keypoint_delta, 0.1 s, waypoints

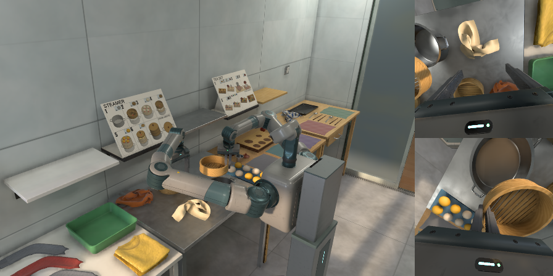R 139 965 1766, 2 96 27, -100 0 8, 8. L -150 920 1544, 0 100 0, -67 0 -74, 128. Base. Camera 1126, 1 40 92, 100 -1 0

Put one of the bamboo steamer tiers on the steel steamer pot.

R529499432494502497510502495 L500500500500500501500500501 B500500500
